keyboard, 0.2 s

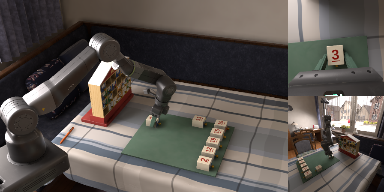R 1 1103 1572, -27 95 12, 41 0 91, 55. Base. Camera 1134, -2 52 85, 100 5 0

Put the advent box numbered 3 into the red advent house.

> d5 s1 i3 j7
